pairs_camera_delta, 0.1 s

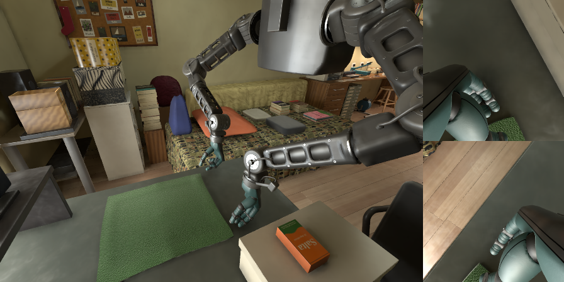R -31 118 891, -65 76 2, 64 53 55, 18, tips 15 24 125, 15 70 125, 7 43 74, -10 40 66. L 83 258 614, -64 77 0, -55 -46 -69, 31, tips 15 -24 124, 21 -70 125, 4 -70 125, -12 -71 122. Base. Camera 563, -2 -88 -47

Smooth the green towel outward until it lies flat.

R: position x=+2 y=-28 z=-14 rotation rx=+0.0 ry=+0.0 rz=+0.1 grip=+4 thumb thumb_x=+0 thumb_y=-2 thumb_z=+0 index index_x=+0 index_y=+2 index_z=+0 middle middle_x=+0 middle_y=+0 middle_z=+0 ring ring_x=+0 ring_y=+0 ring_z=+0 | L: position x=+2 y=-27 z=-14 rotation rx=-0.1 ry=-0.1 rz=+0.0 grip=+6 thumb thumb_x=+0 thumb_y=+2 thumb_z=+0 index index_x=+0 index_y=-3 index_z=+0 middle middle_x=+0 middle_y=-3 middle_z=+0 ring ring_x=+0 ring_y=-2 ring_z=+0
